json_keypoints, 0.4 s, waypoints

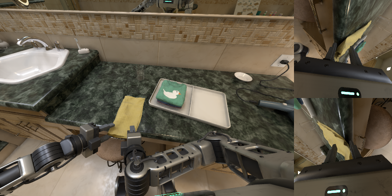R 313 38 19, 81 12 -58, -59 10 -80, 40. L 336 135 19, 56 -62 -54, 55 -20 81, 40. Base. Head -6 48. Camera 118 -8 462, 67 -7 -74, -10 -99 0
{"right": {"points": [215.9, 24.2, 87.6, 330.6, 35.6, 42.6, 295.6, 41.3, -5.4]}, "left": {"points": [268.2, 208.9, 84.9, 352.5, 128.4, 43.5, 319.4, 140.6, -4.5]}, "base": [0.0, 0.0, 0.000], "head": [-0.104, 0.836]}

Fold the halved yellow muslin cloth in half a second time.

{"right": {"points": [215.1, 24.4, 86.7, 328.9, 35.8, 40.4, 295.4, 41.3, -5.5]}, "left": {"points": [267.3, 209.5, 84.3, 350.9, 129.3, 41.9, 319.2, 141.0, -4.1]}, "base": [0.0, 0.0, -0.001]}
